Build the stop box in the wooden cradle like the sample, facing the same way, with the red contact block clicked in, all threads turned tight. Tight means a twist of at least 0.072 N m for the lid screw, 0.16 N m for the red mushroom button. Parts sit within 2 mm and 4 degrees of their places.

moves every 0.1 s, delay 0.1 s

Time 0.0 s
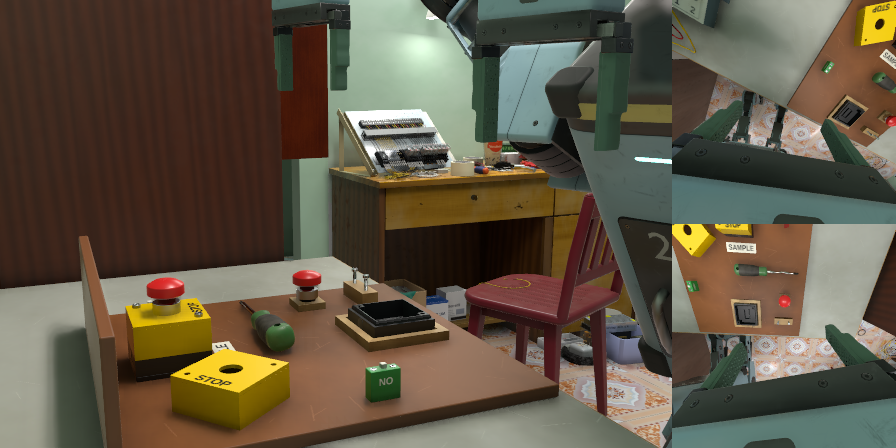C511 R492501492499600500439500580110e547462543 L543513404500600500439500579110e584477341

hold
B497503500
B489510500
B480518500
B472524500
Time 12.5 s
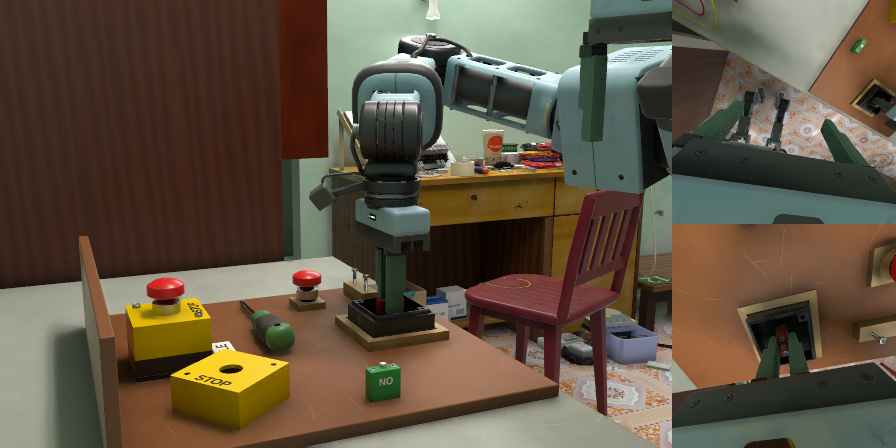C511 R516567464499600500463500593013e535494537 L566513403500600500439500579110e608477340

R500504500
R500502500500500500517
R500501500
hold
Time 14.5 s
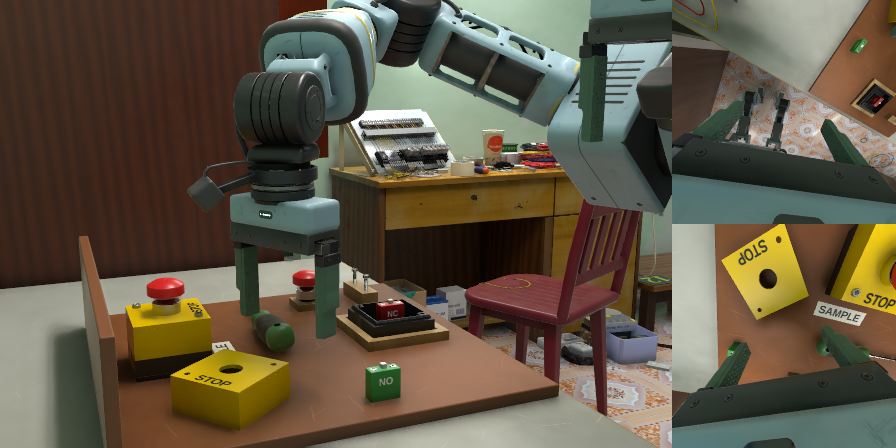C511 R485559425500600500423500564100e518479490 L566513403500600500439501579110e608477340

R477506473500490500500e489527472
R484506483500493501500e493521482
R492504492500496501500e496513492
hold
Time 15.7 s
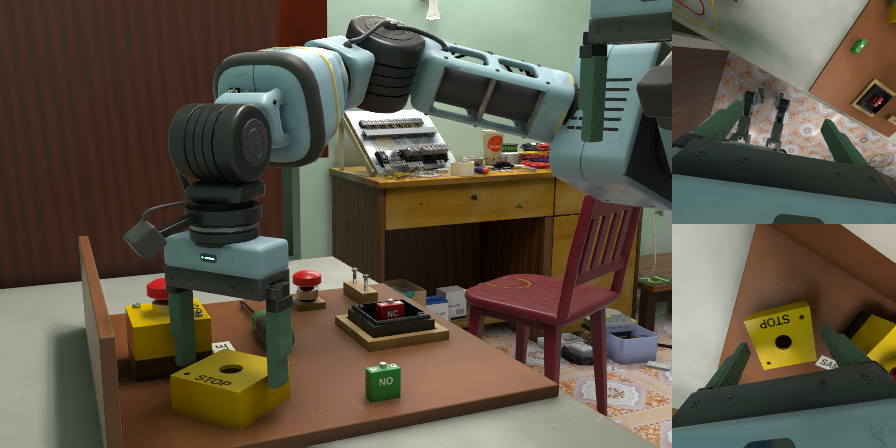C511 R474567412500600499414501550100e513493477 L566513403500600500439500579110e608477340

R500505500
R500502500
hold
R500500500500500500470
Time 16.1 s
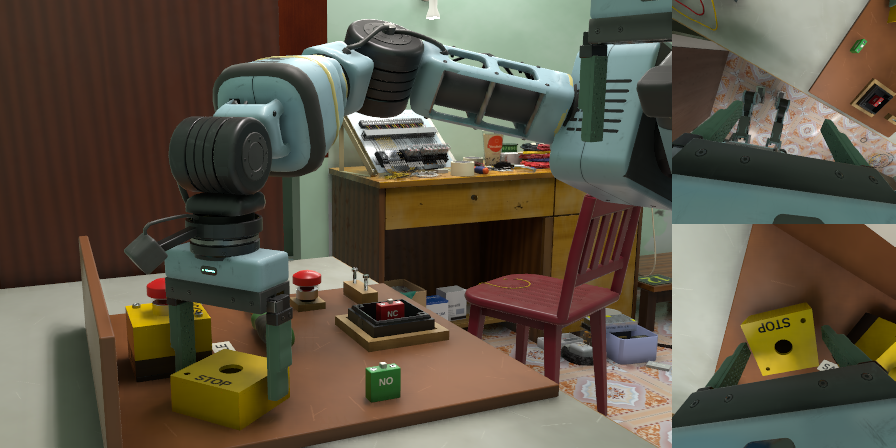C511 R475569412500600499414501550100e512495477 L566513403500600500439500579110e608477340

hold
hold
hold
hold
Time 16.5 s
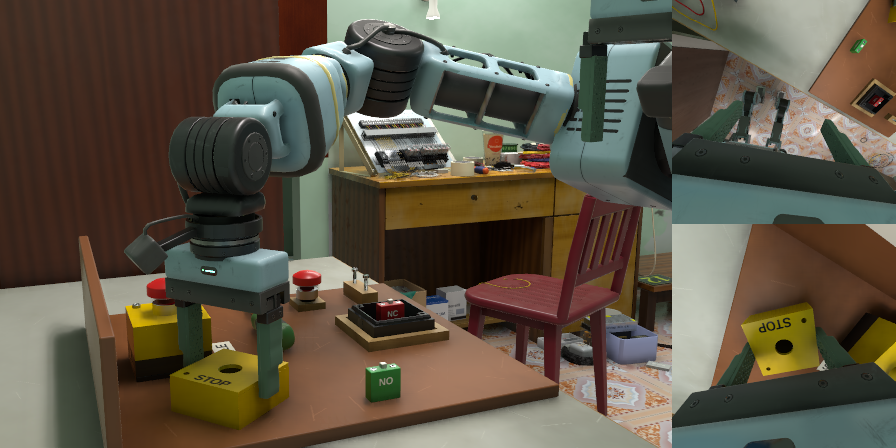C511 R475569412500600499414501550079e512495477 L566513403500600500439500579110e608477340

hold
R501488500500498500500
R503477503500494500500
R513477516500477500500
R524484529500460500500
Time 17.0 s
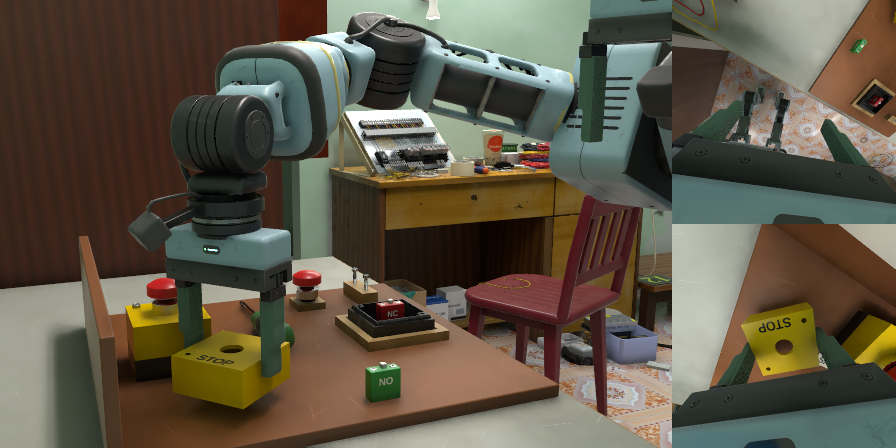C511 R476563413500600499410500543079e513492478 L566513403500600500439500579110e608477340

R529490536500451500500
R529492536500450500500
R529493537501450499500
R530494537501450499500
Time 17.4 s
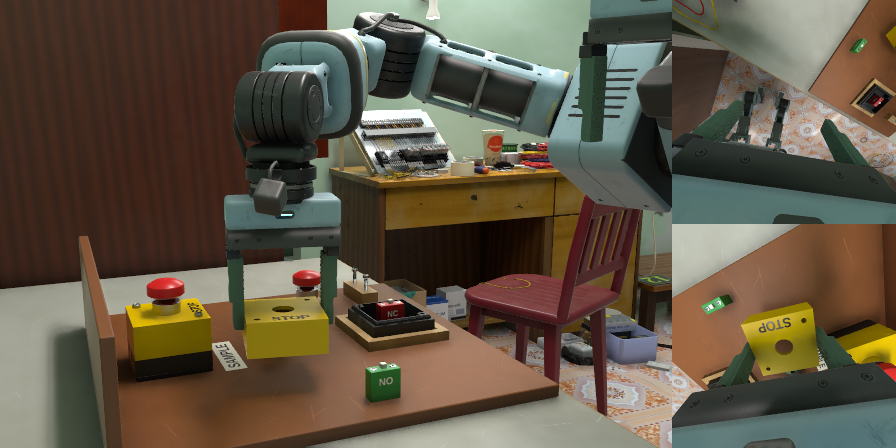C511 R488558429499600499404499472079e516490498 L566513403500600500439500579110e608477340

R530495536500450500500e512514545
R530495537500450500500
R529495537501450500500
R529496536501450500500
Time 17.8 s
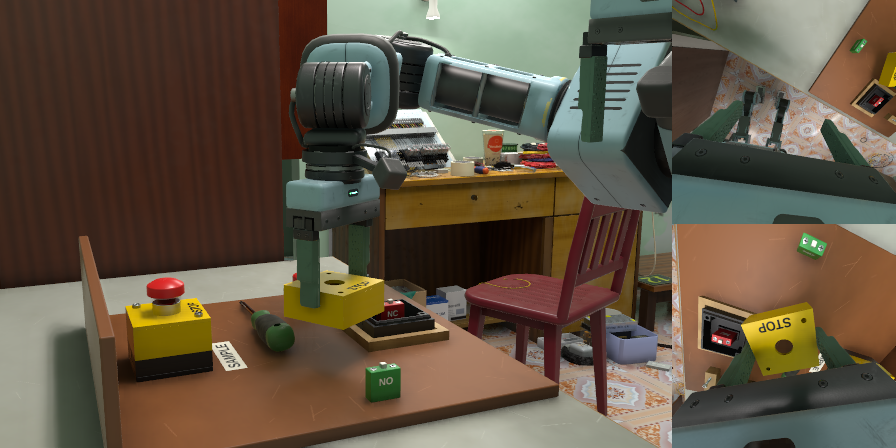C511 R501556445499600499449498414079e521495518 L566513403500600500439500579110e608477340

R530498536501450499500
R529499535501452499500
R522501528501461500500
R515503519500473500500
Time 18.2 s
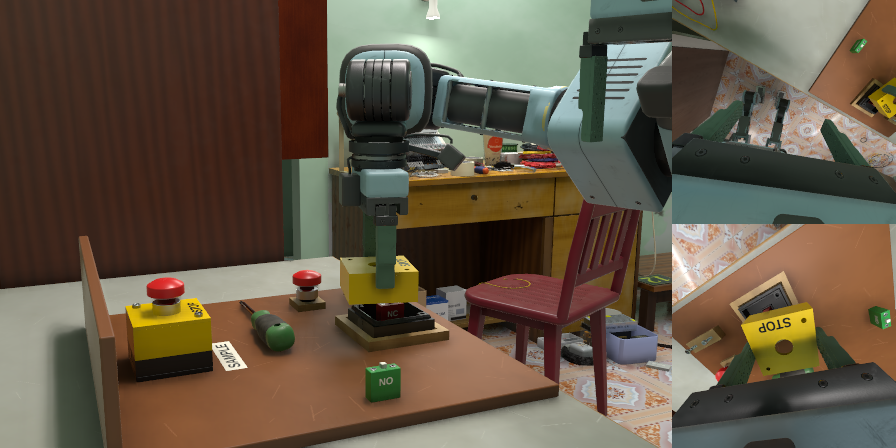C511 R513555460499600499519499402079e530504534 L566513403500600500439500579110e608477340

R508502509500486499500
hold
R499500500501500500500
hold
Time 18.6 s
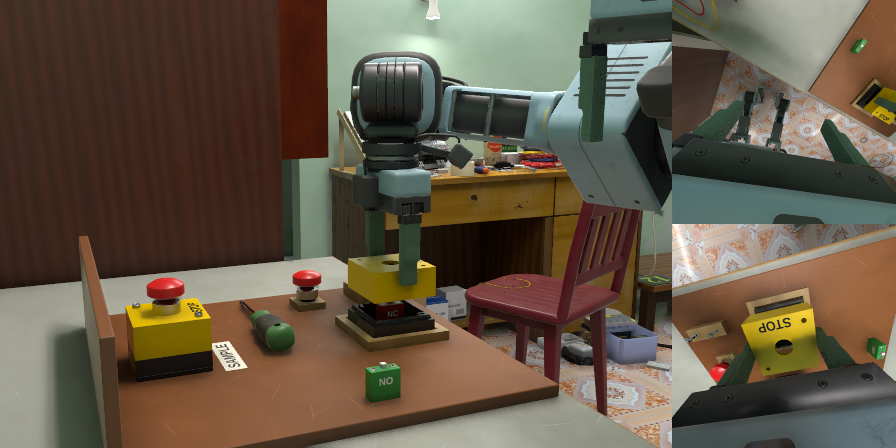C511 R516556464499600499537500407079e534509539 L566513403500600500439500579110e608477340

R500501500
R500506500
R500512500
R500513500
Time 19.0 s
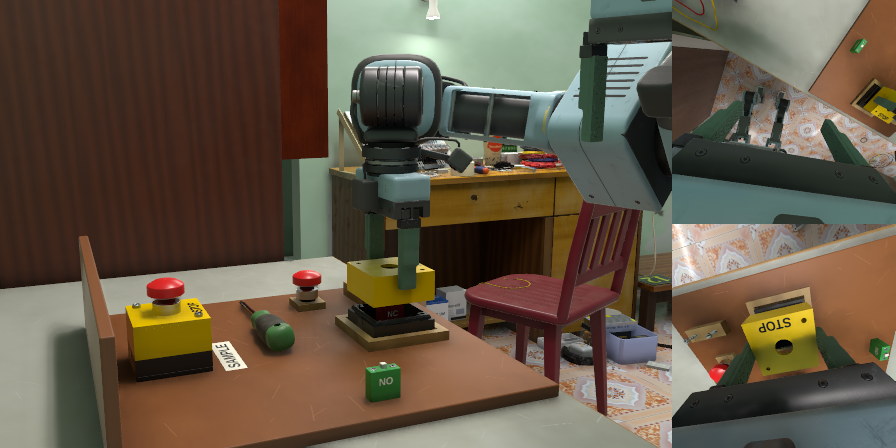C511 R516558464499600500536500407079e534509539 L566513403500600500439500579110e608477340

R500509500
R500508500
R500508500
R500506500
